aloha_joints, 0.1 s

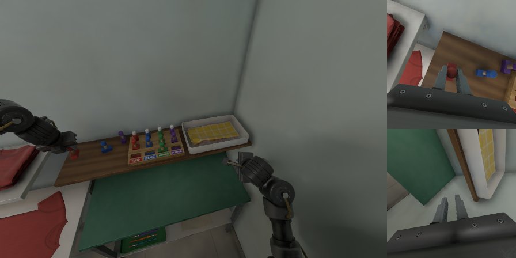R joints 11 2 -4 124 -41 -94 137, 534 -206 1084, 67 -4 -74, 74 -3 67, 18. L joints 92 67 -98 95 -67 -24 139, 573 549 1146, 42 23 -88, 41 -91 -4, 22. Torso joints 941. Base. Head 0 41. Camera 134 0 1645, 75 0 -66, 0 -100 0
[1.606, 1.164, -1.713, 1.666, -1.171, -0.413, 2.424, 0.20, 0.184, 0.035, -0.070, 2.165, -0.710, -1.635, 2.393, 0.17, 0.941, 0.000, 0.000, 0.000, 0.001, 0.722]

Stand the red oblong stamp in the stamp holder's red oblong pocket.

[1.601, 1.179, -1.701, 1.699, -1.135, -0.378, 2.317, 0.14, 0.183, 0.036, -0.069, 2.165, -0.710, -1.633, 2.392, 0.17, 0.942, 0.000, 0.000, 0.000, 0.002, 0.721]
